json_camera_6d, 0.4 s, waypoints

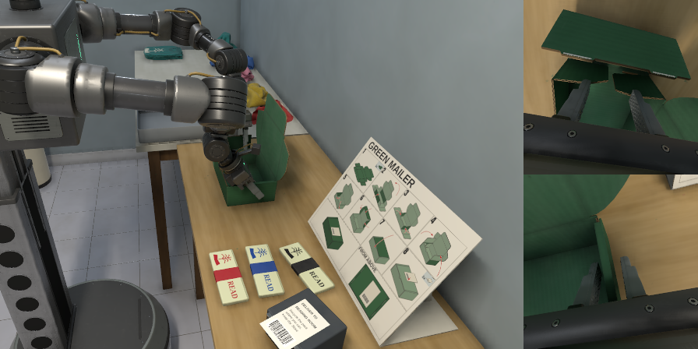R -12 51 1232, 55 63 54, 25 49 -83, 28. L -89 -94 1391, 3 91 41, 96 -14 23, 56. Base. Camera 1529, 5 -85 -52
{"right": {"position": [-0.012, 0.051, 1.232], "rotation": [0.797, -0.594, -0.112, 0.252, 0.494, -0.832], "gripper": 0.028}, "left": {"position": [-0.089, -0.094, 1.391], "rotation": [-0.264, -0.388, 0.883, 0.964, -0.135, 0.229], "gripper": 0.056}, "base": [0.000, 0.000, 0.000]}

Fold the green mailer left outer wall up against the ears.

{"right": {"position": [-0.012, 0.050, 1.233], "rotation": [0.813, -0.571, -0.114, 0.251, 0.520, -0.817], "gripper": 0.000}, "left": {"position": [-0.090, -0.085, 1.398], "rotation": [-0.265, -0.392, 0.881, 0.964, -0.131, 0.232], "gripper": 0.058}, "base": [0.000, 0.000, 0.000]}
